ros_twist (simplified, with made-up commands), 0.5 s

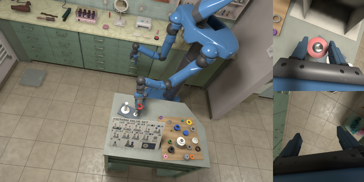R 335 -389 837, 0 0 -100, 0 100 0, 94. L 643 229 1028, 22 57 -79, 93 -37 0, 55. Base. Camera 1170 714 2287, -38 -41 -83, -86 49 15

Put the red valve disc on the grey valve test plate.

right_twist: {linear: {x: 0.000, y: 0.000, z: 0.000}, angular: {x: 0.00, y: 0.00, z: 0.00}}
right_gripper: {position: 0.094}
left_twist: {linear: {x: 0.139, y: -0.138, z: 0.032}, angular: {x: 0.01, y: 0.00, z: -0.15}}
left_gripper: {position: 0.045}
cmd_vel: {linear: {x: 0.000, y: 0.000}, angular: {z: 0.000}}
